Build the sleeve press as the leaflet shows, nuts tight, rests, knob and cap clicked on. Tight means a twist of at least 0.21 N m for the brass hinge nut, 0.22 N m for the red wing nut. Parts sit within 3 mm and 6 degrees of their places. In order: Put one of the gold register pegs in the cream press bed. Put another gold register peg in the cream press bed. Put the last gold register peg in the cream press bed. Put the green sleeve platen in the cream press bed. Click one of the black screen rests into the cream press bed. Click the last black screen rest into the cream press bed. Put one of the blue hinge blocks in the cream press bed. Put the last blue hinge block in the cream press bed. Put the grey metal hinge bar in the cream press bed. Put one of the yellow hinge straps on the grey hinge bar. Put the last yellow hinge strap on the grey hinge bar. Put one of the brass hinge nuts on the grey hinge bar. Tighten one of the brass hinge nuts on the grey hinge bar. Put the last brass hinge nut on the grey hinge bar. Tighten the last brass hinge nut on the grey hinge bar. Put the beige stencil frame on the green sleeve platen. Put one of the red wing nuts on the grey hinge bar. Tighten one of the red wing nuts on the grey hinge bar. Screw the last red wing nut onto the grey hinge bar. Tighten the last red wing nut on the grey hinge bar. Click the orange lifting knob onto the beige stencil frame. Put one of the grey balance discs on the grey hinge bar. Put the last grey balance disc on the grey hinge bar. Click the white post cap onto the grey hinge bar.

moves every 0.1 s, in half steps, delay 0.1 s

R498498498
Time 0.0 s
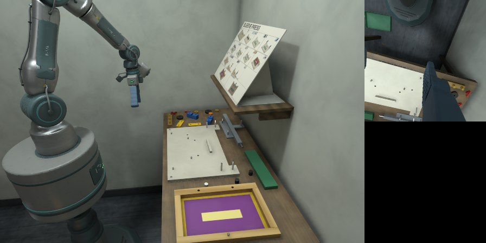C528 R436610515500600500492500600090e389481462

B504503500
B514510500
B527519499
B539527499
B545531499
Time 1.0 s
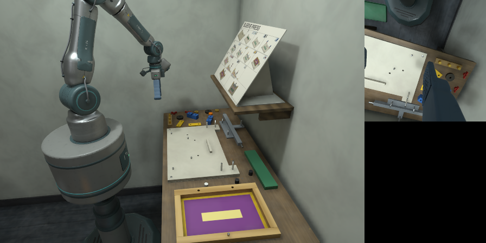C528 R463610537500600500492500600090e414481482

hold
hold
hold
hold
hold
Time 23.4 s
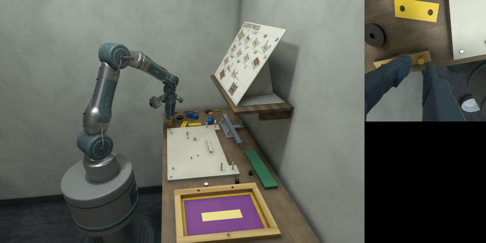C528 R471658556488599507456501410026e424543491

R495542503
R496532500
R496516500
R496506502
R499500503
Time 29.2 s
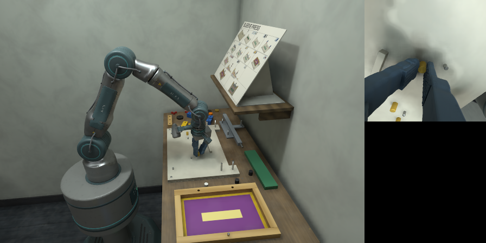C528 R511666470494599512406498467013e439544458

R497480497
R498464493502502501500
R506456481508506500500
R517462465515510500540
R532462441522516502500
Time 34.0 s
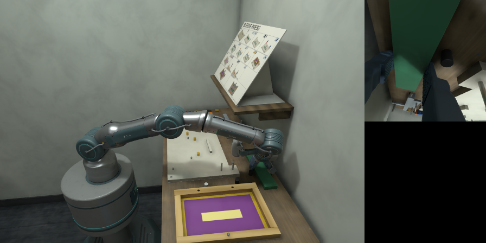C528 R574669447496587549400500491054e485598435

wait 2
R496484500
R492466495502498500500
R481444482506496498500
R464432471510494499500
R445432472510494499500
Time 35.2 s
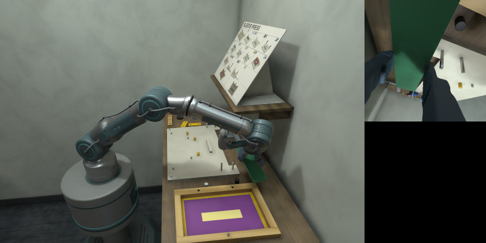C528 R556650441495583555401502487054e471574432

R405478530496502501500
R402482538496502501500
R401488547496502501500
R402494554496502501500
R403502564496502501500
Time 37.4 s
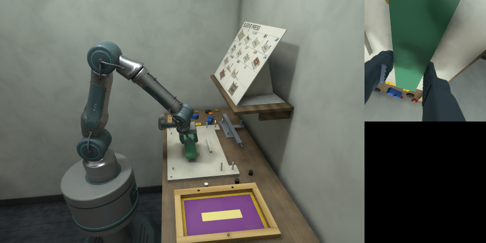C528 R495658489497587550400501492054e426538457

hold
hold
hold
R498500500500502500500
R498504498
R498508498
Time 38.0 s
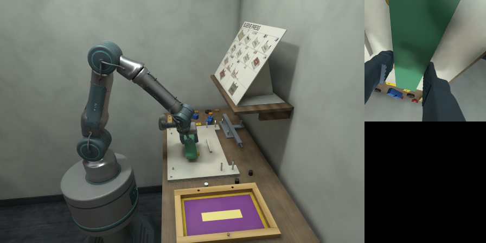C528 R495658489497587550400501492054e427538456

R498508498
R498510500
R498510500
R498510500
R498508500
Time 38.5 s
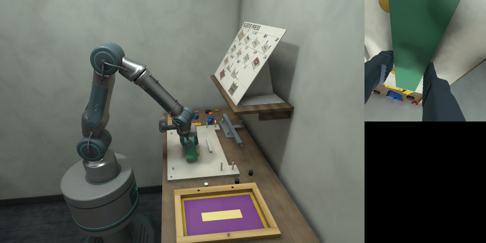C528 R495662489497587550400501492054e429539456

R498508500
R498508500
R498508500
R498506500
hold
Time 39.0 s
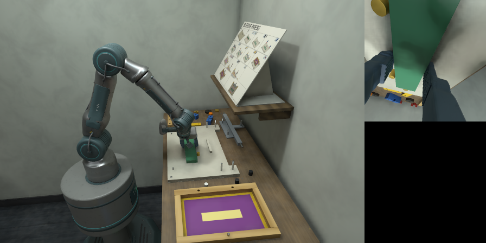C528 R495664489497587550400501492054e431540456

hold
R498498500500502500512
hold
R496496500
R494494498
R495480490
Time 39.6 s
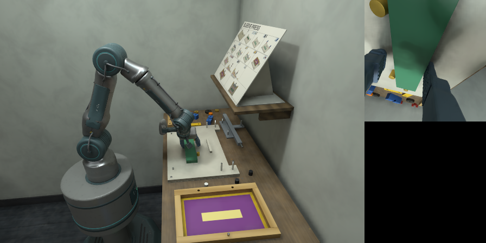C528 R495664489497587550400501493066e431540456

R500466482
R512462475500506500500
R529470472502512500464
R561474464506520500500
R590476454508528500500
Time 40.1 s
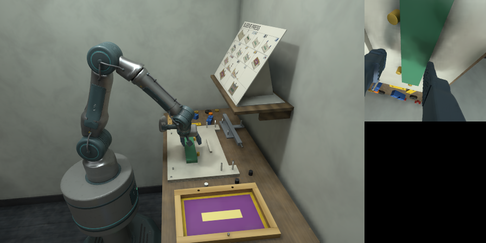C528 R498658484499586550400501497066e427538455

R608478446508532500500
R612480445508532499500
R614482443508532499500
R615486442508534498500
R614490438507534495500
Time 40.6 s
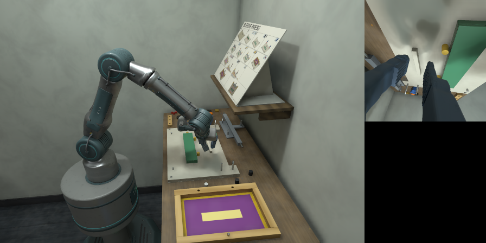C528 R524653471512583555403499523030e439544448

R611496435506534495500
R607504430506536494500
R602512423504536495500
R592524417502534493500
R576534414503530494500
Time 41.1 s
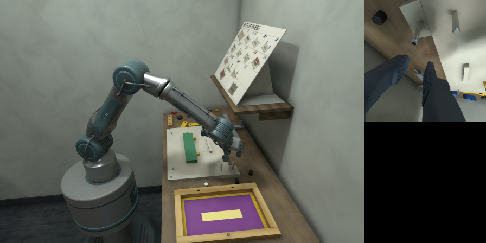C528 R555654451532579552416499554030e455556438

R553538426503524494500
R531532444501516496500
R512516472
R503504492
hold
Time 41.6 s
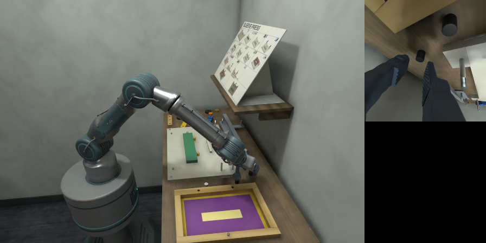C528 R566661436542577549424500565030e461563432

hold
hold
hold
R496498504
hold
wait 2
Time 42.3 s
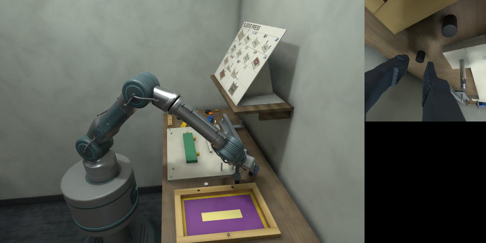C528 R565662437542577548424500566030e461563432

R510510510501500499500
R518524519
R520530522
R514520518
R508512510
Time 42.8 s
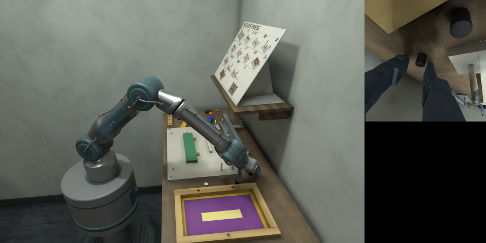C528 R569667440542576549424500565030e464566433

R504504504
hold
hold
R499498501499500499477
hold
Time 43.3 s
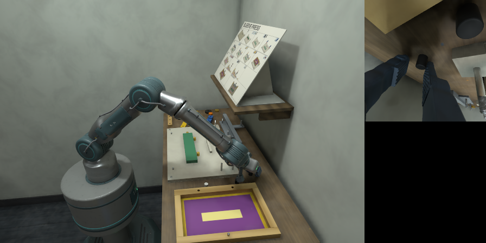C528 R570668441542576549424500566030e465567433

hold
hold
hold
hold
R496476501500496500500
R487452499500490500500
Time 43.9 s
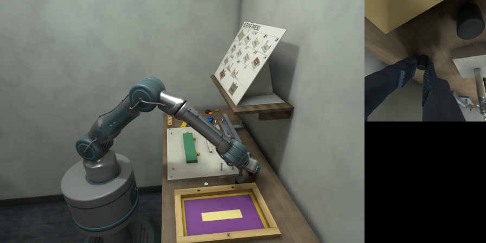C528 R570668441543576549424501565016e465567433

R464430491500476500500
R437424486500462500500
R411432486498450501500
R392448488498444501500
R380464495500442502500
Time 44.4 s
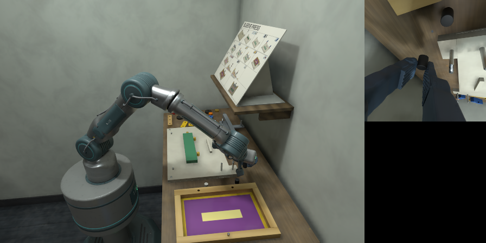C528 R556652437527577558409502541016e457560430

R374478500500442502500
R372488506500440502500
R372496513500440502500
R371504515499440502500
R372510519499440502500
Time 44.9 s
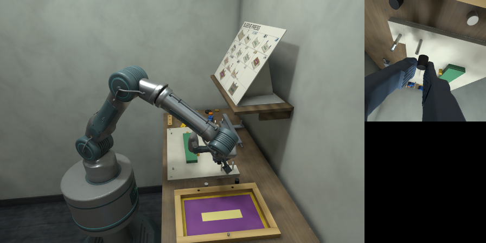C528 R528648438499577564400502496016e451555430

R373514520499440502500
R376518525499442502500
R375520525500442503500
R378522525500444503500
R394522521498450501500
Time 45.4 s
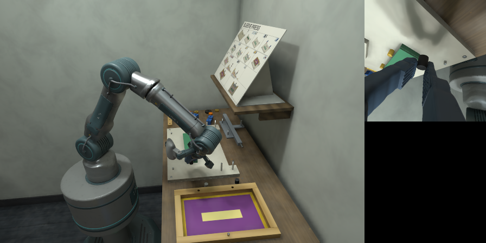C528 R496652442468577555415502448016e444549436

R414520517498460501500
R443522510498474501500
R471522505500486500500
hold
R496504502
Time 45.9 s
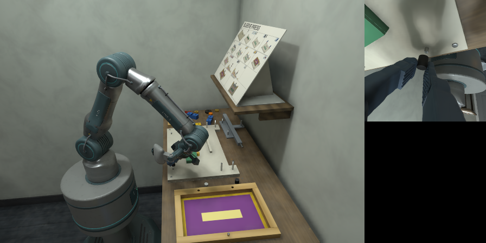C528 R478658446453577543434501425016e440546440

hold
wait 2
R498500501498500501500
R498502501497500504500
R498502501496500505500
R499502501
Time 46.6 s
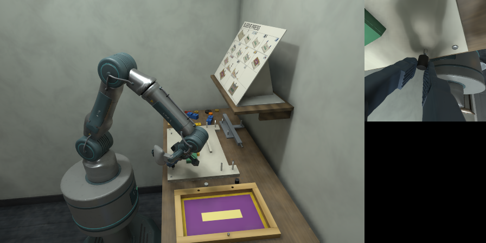C528 R478660446452577541434499425016e442546441

R497506501
R497508501
R497510501
R497510501
R497510501
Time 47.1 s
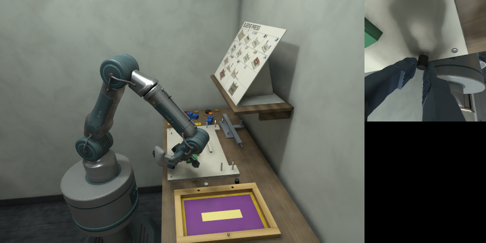C528 R478662446451577541434498425016e443547440

R499508502
R499504502
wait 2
R497506501
R497512501
R497518501
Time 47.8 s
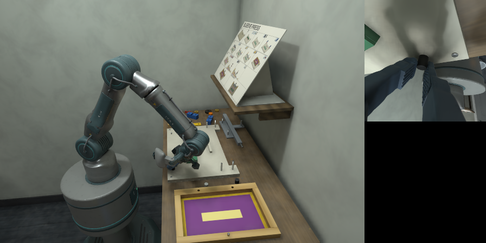C528 R478664446451577541434498425016e444548440

R499522502
R498524503497500501500
R498526504
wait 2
R498518504
R498512504
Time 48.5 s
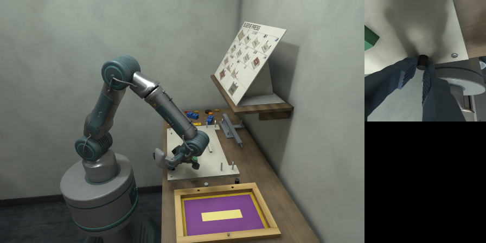C528 R478664446451577541434498425016e444548440

R497504503
R497498503
R497496503
hold
hold
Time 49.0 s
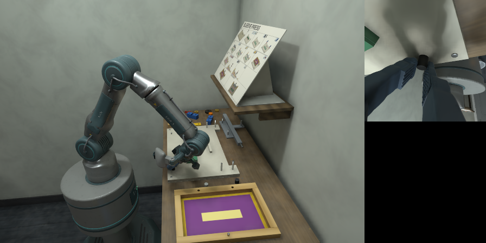C528 R478664446451577540434497425016e444548440

R498496501500500500514
hold
hold
R498496498
R506484491
R516472485500502500500
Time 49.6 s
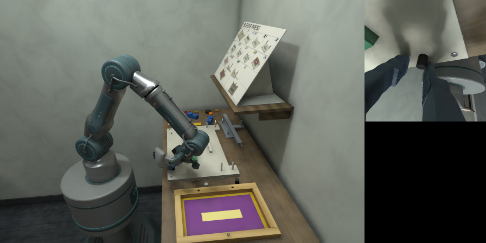C528 R478663445451577540434497425030e444548440

R531466481497510497500
R547472479495522495500
R572482476492534491500
R595492473489544490500
R610498471488548488500
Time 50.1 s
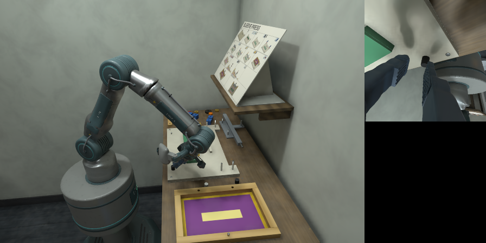C528 R488657440459580544424497435030e443548438

R613502471485548490500
R616506472484550492500
R616506474486550491500
R614506471485550492500
R613508471485548493500
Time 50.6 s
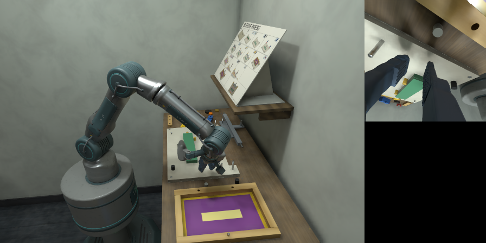C528 R518658433485588545404498473030e450554433

R612510472484548496500
R605510474484546497500
R585506478486538497500
R559504485490528497500
R529502493
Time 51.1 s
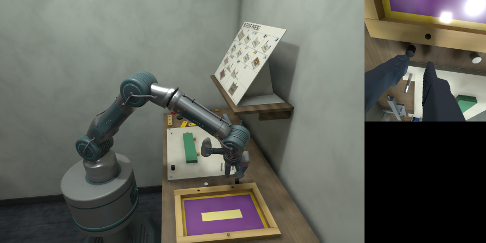C528 R546661425504594535401499515030e461563432

R510500498498506498500
hold
hold
R500516510500500498500
R501534516
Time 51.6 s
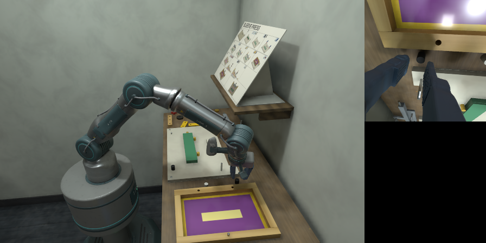C528 R549661424506594533402500519030e461563432

R502538518500498498500
R500528512
R502516508
R503506504
R502500502
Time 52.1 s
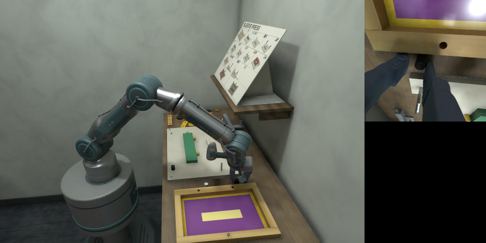C528 R549669427507594533402501518030e463565432

hold
hold
R496496503500500500477
hold
hold
R498498500
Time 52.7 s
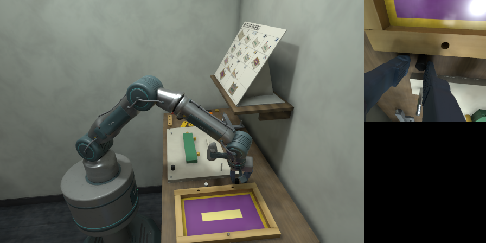C528 R550669427507594533402501518020e464566432

hold
hold
hold
hold
R496478503
R489454506500496500500
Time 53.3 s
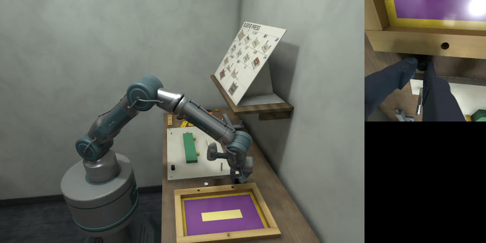C528 R550669427507594533402501518015e464566432

R466434516500486500500
R438430529500474500500
R415438544500462502500
R404450555500456502500
R400464564500452504500
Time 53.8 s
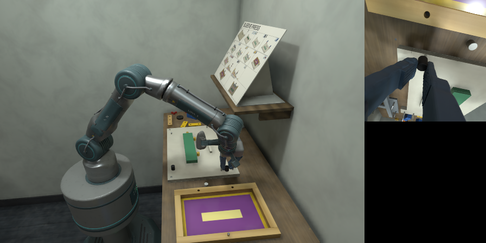C528 R534653435499594534400501494015e451553438

R400472571500450504500
R401480576499448504500
R405486580500448502500
R409492586501448503500
R412496588501448503500
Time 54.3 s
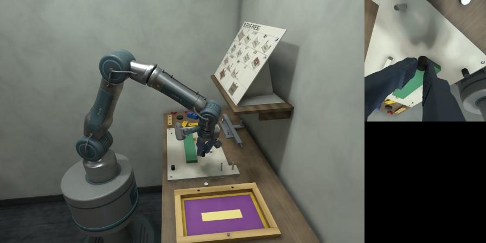C528 R512649452485594529411500455015e440544447

R417500591501450503500
R422502594499450502500
R427506598499450502500
R432510598499450501500
R437512600501450501500
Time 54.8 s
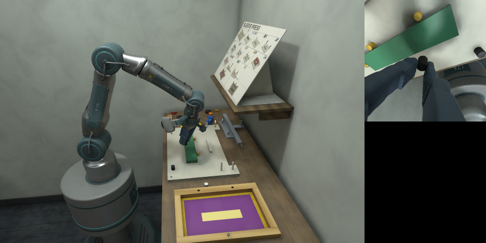C528 R490650478472594517443498418015e428539460

R442512603501450502500
R445514606501452502500
R451514607500452500500
R458516607502452499500
R464516607502454499500
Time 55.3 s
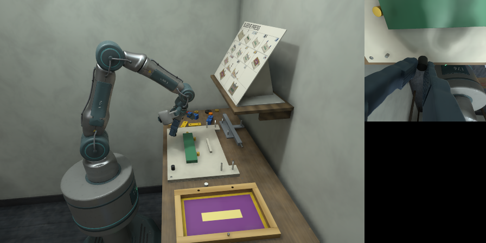C528 R478654502467594504479496402015e426539469

R474516596500460500500
R483516578500468500500
R492516549502480500500
R496518522
R498510504502498500500
